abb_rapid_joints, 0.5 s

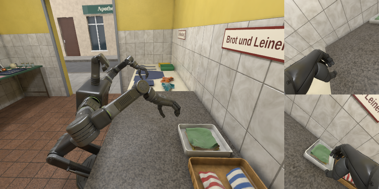R joints 145 71 -109 113 -104 67 -135, 534 -331 196, 27 -1 -96, 96 0 27, 50, tips 15 14 124, 21 79 125, 4 79 125, -12 80 122, -28 82 109. L joints 140 88 -92 124 91 -76 37, 427 340 194, 19 -15 -97, -98 6 -21, 21, tips 15 -29 124, 21 -65 125, 4 -64 125, -13 -65 121, -28 -67 109. Torso joints 172. Base. Camera 378 -970 604, 2 91 -41, 100 -3 -3
T_ROB_R: MoveAbsJ [144.7,70.8,-108.7,112.6,-103.8,67.0,-135.1], vmax, fine, tool0;
T_ROB_R: g_MoveTo 50.1;
T_ROB_R: Set_thumb [15.1,14.2,124.1];
T_ROB_R: Set_index [21.0,79.2,125.3];
T_ROB_R: Set_middle [4.2,79.3,125.3];
T_ROB_R: Set_ring [-12.1,79.8,121.9];
T_ROB_R: Set_little [-27.7,81.6,109.5];
T_ROB_L: MoveAbsJ [140.5,88.2,-92.0,123.7,91.3,-76.0,36.9], vmax, fine, tool0;
T_ROB_L: g_MoveTo 20.7;
T_ROB_L: Set_thumb [15.1,-28.8,124.3];
T_ROB_L: Set_index [20.7,-64.6,125.4];
T_ROB_L: Set_middle [4.2,-64.4,125.0];
T_ROB_L: Set_ring [-12.9,-64.5,121.4];
T_ROB_L: Set_little [-27.9,-67.1,109.3];
Set_torso [171.8];
Set_base [0.0,0.0,0.0];

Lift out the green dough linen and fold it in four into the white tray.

T_ROB_R: MoveAbsJ [148.3,75.5,-105.0,121.6,-100.5,75.3,-132.4], vmax, fine, tool0;
T_ROB_R: g_MoveTo 49.9;
T_ROB_R: Set_thumb [15.1,14.1,124.1];
T_ROB_R: Set_middle [4.2,79.4,125.3];
T_ROB_R: Set_ring [-12.1,80.0,121.9];
T_ROB_R: Set_little [-26.9,81.1,109.3];
T_ROB_L: g_MoveTo 20.9;
T_ROB_L: Set_thumb [14.9,-28.2,124.3];
T_ROB_L: Set_index [20.6,-65.2,125.1];
T_ROB_L: Set_middle [4.3,-64.8,125.2];
T_ROB_L: Set_ring [-12.9,-64.5,121.9];
T_ROB_L: Set_little [-27.8,-67.1,109.3];
